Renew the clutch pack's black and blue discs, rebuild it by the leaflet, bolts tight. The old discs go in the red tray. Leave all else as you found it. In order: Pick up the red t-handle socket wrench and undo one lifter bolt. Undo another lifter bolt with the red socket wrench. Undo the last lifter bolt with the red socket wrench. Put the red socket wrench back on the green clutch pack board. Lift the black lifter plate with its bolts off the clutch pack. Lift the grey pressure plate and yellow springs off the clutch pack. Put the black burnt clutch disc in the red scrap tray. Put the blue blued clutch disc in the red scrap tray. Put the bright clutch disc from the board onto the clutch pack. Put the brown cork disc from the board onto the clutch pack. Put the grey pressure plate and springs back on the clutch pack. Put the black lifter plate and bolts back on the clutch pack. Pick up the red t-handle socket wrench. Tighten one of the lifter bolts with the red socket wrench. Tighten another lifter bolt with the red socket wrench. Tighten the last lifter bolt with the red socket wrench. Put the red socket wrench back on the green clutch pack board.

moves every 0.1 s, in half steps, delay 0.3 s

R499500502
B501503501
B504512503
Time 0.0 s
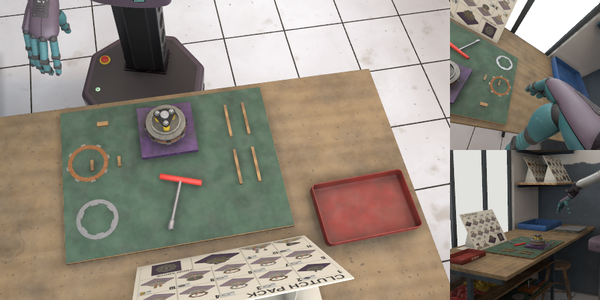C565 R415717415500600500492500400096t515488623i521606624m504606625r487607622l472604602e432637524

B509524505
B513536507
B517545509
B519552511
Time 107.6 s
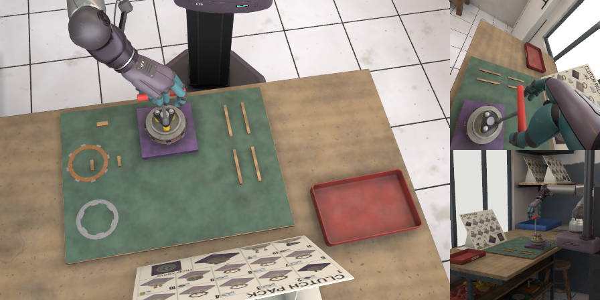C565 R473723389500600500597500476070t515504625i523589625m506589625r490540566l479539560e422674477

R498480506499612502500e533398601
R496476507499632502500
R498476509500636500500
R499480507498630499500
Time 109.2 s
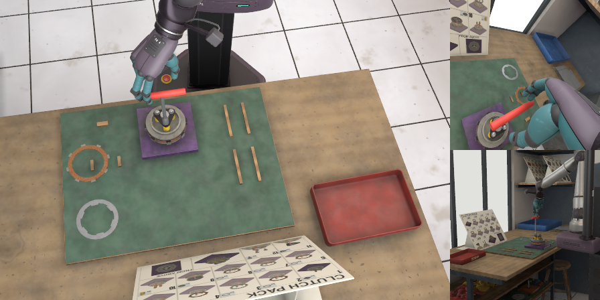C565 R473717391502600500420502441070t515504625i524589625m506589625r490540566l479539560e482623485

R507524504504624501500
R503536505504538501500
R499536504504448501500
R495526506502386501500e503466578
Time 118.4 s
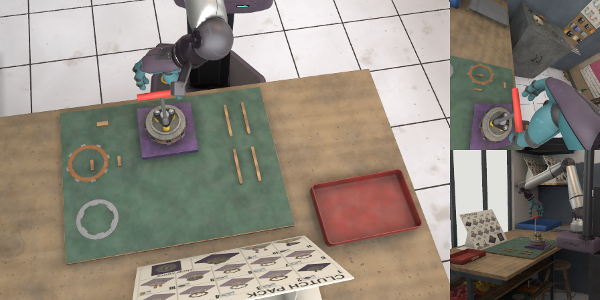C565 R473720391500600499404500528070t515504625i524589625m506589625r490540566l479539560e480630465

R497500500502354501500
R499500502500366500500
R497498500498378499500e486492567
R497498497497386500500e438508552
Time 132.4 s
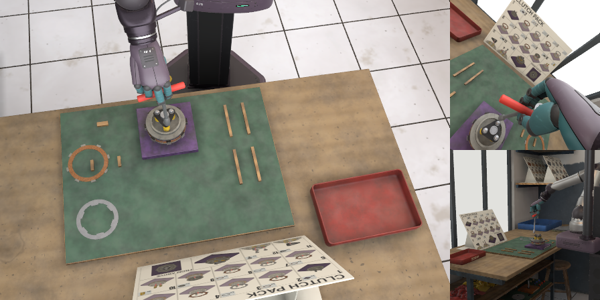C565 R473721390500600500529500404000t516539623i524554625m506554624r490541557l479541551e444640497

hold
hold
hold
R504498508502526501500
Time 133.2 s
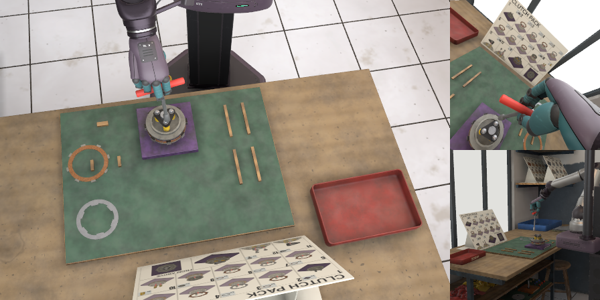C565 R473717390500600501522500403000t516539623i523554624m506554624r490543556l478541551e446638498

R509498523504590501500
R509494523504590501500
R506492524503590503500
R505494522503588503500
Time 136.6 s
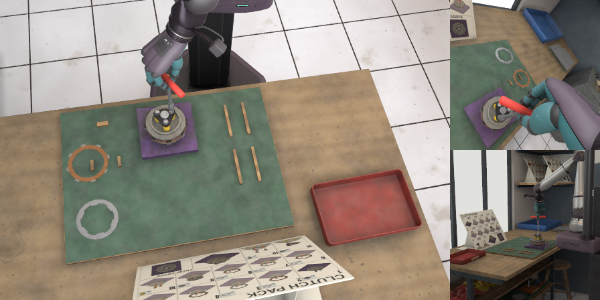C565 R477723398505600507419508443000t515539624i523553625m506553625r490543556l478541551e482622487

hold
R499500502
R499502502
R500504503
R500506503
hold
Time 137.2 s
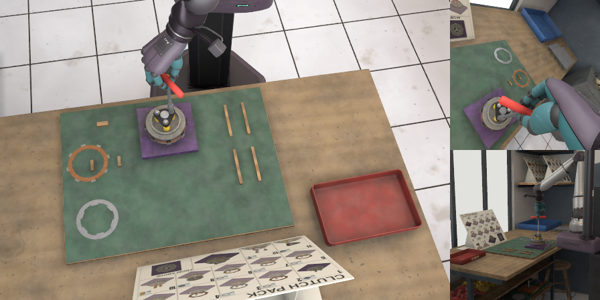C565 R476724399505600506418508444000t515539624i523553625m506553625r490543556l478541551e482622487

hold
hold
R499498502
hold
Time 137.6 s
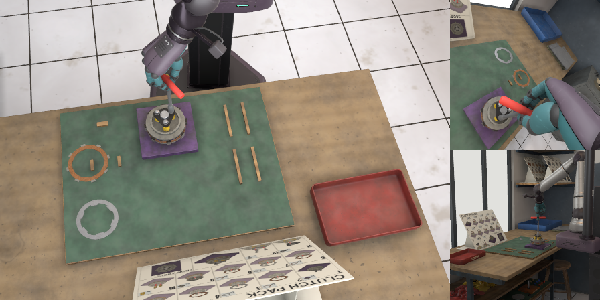C565 R476725399505600506418508444000t515539624i523553625m506553625r490543556l478541551e482622487

hold
R499502502
R499504502t500510497i499494498m500495498
R500506503t500503499i500498499m500498499
R500502503t500499500i500501500m500501500
Rt500497500i500503500m500503500
Rt500495500i500505500m500505500
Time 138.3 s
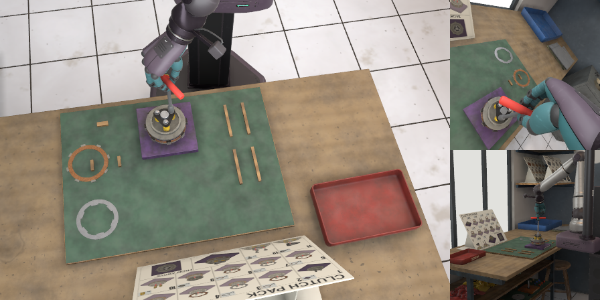C565 R476725398505600506418508444000t515538624i523553625m506553625r490543556l478541551e482622486

Rt500482500i501520500m500518500r500498504l500500503
Rt500473500i499524500m500524500r500499504l500499503
Rt501475500i500527500m500527500r500498507l501498506
Rm500517500l500499504
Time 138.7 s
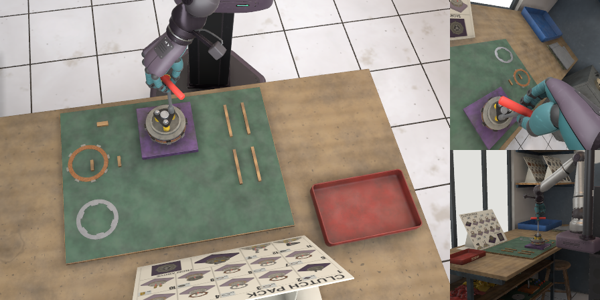C565 R476726399505600506418508444006t514535624i523556625m506556625r490543556l478541551e482623486

Rr500500504l500500503
Rt500498500r500500502l500500502
Rr500500502
R499500502497500500500
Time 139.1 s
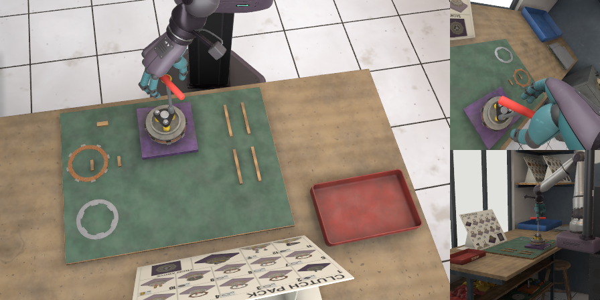C565 R476726399505600506418508444064t515507624i523587626m506586625r490540563l478540557e482623486

R495500506492500506500r500500502l500500501
R494498510488500511500
R495498509489494509500
R496498507492488506500l501499501
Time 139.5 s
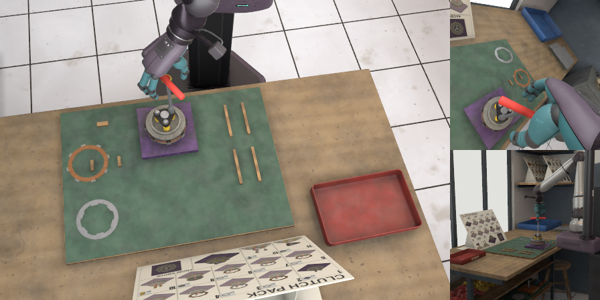C565 R476726399505600506418507444066t515506624i523588625m506587625r490541565l478540558e482622486

R497500503496474502500
R496498502499460502500
R497494500500444500500
R499490502500434500500
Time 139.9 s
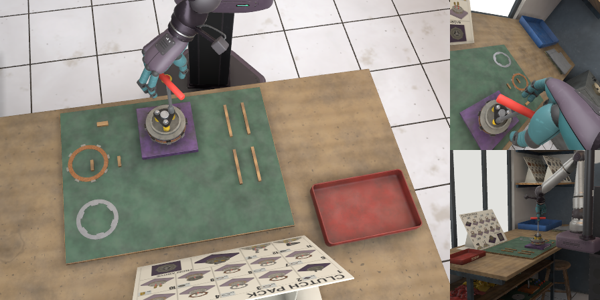C565 R475726399500600500421500439066t515506624i523588625m506587625r490541566l479539560e486621489

R497486500498428499500e512496539
R497486500498426499500
R496488499498422499500
R495490496497414500500e365532536
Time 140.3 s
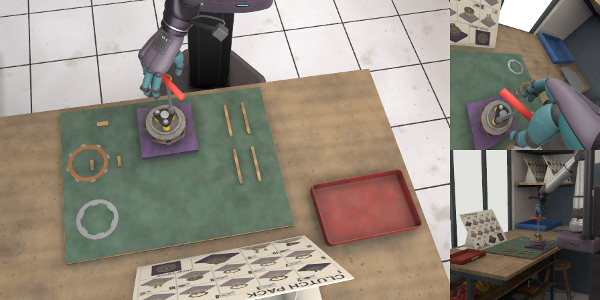C565 R475725399500600501442501419066t515506624i523588625m506587625r490541566l479539560e489620494

R497492495497408500500e303562541
R495492496497404500500
R495494496497404500500
R497496497497404500500
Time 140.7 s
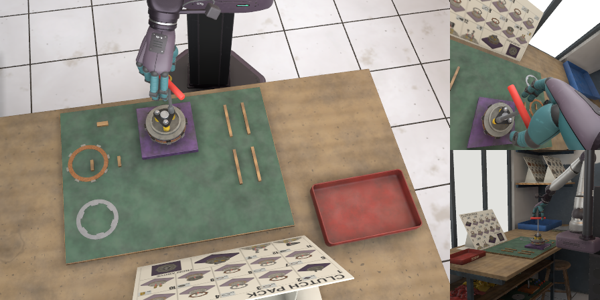C565 R476724399500600501483501401066t515506624i523588625m506587625r490541566l479539560e481621499

R500500497498404499500
R501500498498404499500
R504500498500404500500
R504500498500404500500
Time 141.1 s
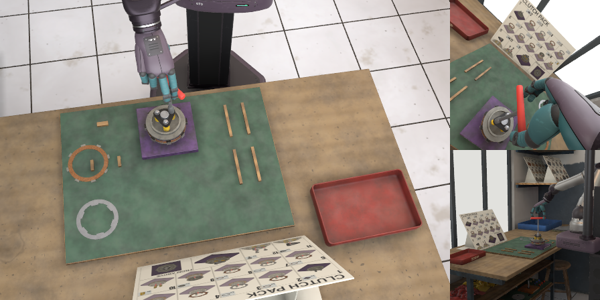C565 R475723398500600500536500407066t515506624i523588625m506587625r490541566l479539560e445639504

R506500500500404500500
R506500500500404500500e461596413
R504500501500420500500
R503500500500450500500
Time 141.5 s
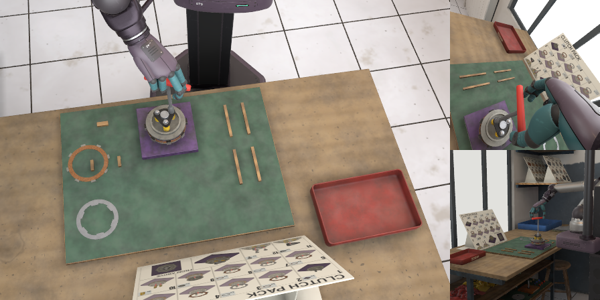C565 R475723398500600500579500439066t515506624i523588625m506587625r490541566l479539560e425662497

R502500501
hold
R502498504500498500500
hold
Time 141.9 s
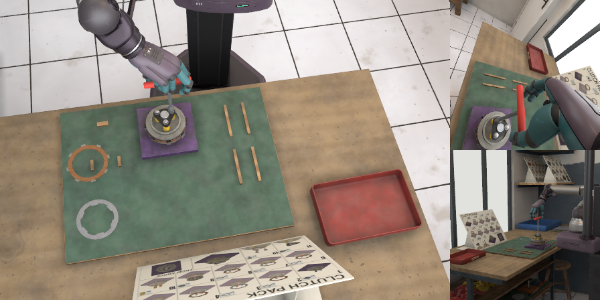C565 R475723397500600500597500475066t515506624i523588625m506587625r490541566l479539560e420675485

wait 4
R503498503
hold
hold
R500492503500548500500t500498500i500502500m500502500
R499484504500594500500
R496478507500628500500i500501500
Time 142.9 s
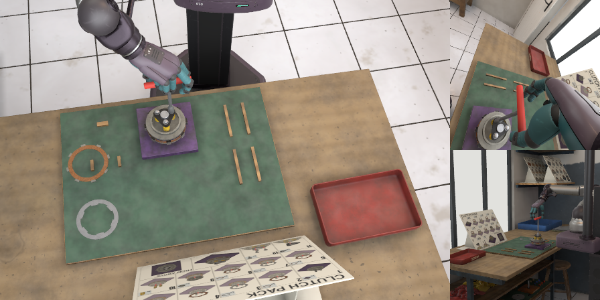C565 R476723397500600500597500477066t515506624i523588625m506587625r490541566l479539560e420675484

R498476509500636500500e602336609
R499478507498634499500e642322585
R500480506498628499500e667332559
R500484506497622500500e678354534
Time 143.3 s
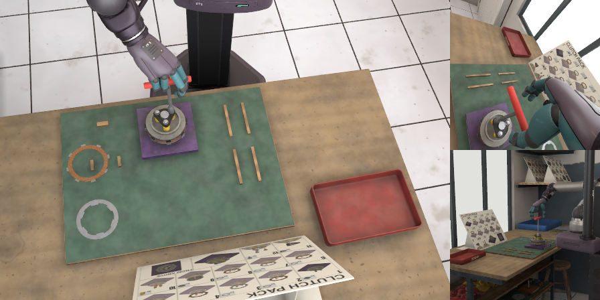C565 R475720398499600501568501427069t515504624i523589625m506589625r490541566l479539560e428657499

R502488507497616500500e681380508
R503494505498616499500e681402487
R502498504498608499500e679422473
R503500503500598500500e671442461
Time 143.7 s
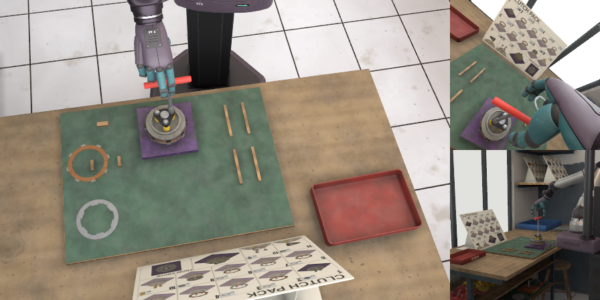C565 R475717399500600501504501400069t515504624i523589625m506589625r490541566l479539560e455632506

R502500504499588502500
R502496504499584502500e589482460
R500494503497588500500
R500494503497594500500
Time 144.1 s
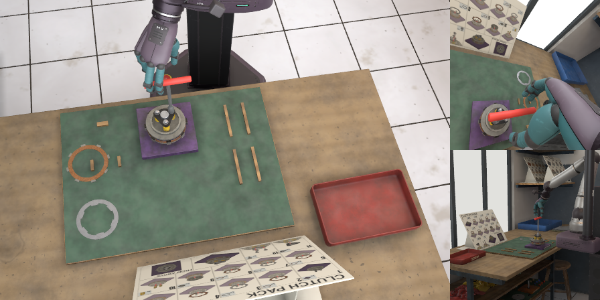C565 R475717399501600501455501411069t515504624i523589625m506589625r490541566l479539560e476623503

R500498503500602500500
R502500501502616501500e428532387
R504502501502632501500
R504510501502644501500e443554350
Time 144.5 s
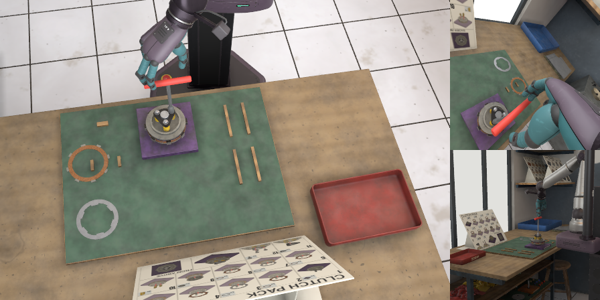C565 R476717400501600500417501444069t515504624i523589625m506589625r490541566l479539560e486621496

R506520502503640503500e459558359
R503532503504566501500e474536418
R499538504504474501500e491506495
R495530506502400501500e503474568
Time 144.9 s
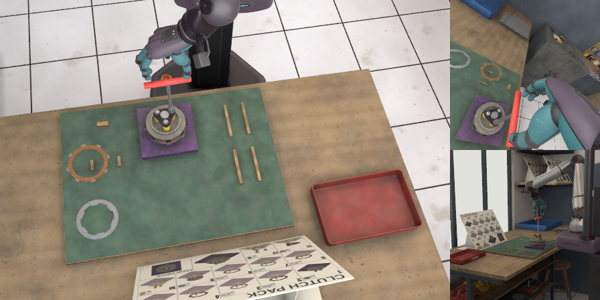C565 R476717399501600498401501514069t515504624i523589625m506589625r490541566l479539560e476626477

R495516506500364500500e518458612
R497506503500358500500e530458627
R497502500500362500500
R497500500500370500500
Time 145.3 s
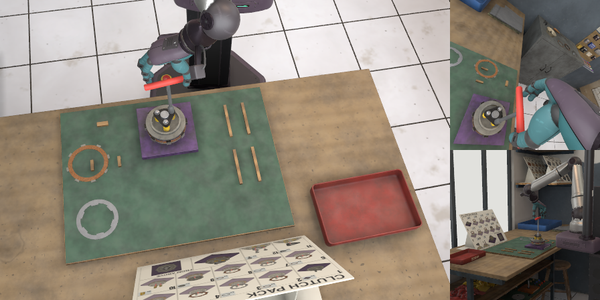C565 R476722400500600500400500504070t515504624i523589625m506589625r490541566l479539560e473629471

R497500500499374502500
R497500500499378502500e467504574
R497498497497382500500
R495496496496386499500e333564553
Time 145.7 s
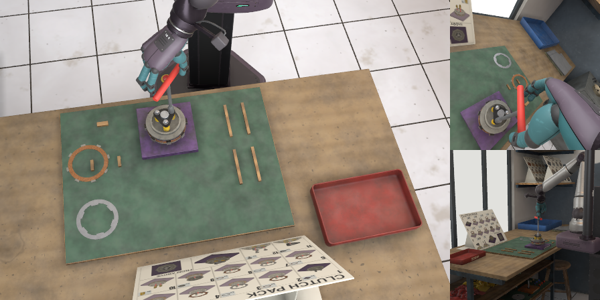C565 R476723400501600501425502434070t515504624i523589625m506589625r490541566l479539560e478623490

R494494495494386498500e314592545
R495494496496388499500e319612529
R498496496496388499500e328632509
R501498496498384499500
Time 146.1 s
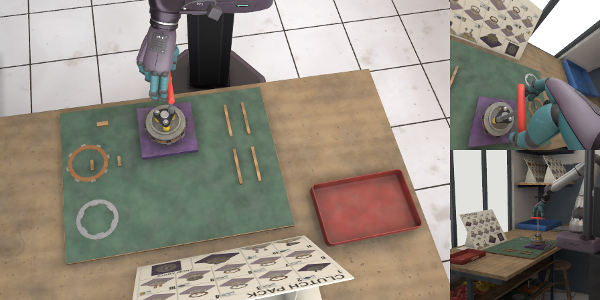C565 R475723399500600502482502402070t515504624i523589625m506589625r490541566l479539560e466626501

R504498495498378499500
R504500495498370499500
R504500498498360499500
R504500498498368499500
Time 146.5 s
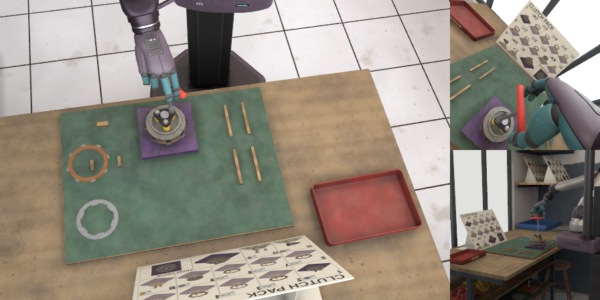C565 R475723398500600501544501410070t515504624i523589625m506589625r490541566l479539560e437646504

R506500500498406499500
R504500501500450500500
hold
hold
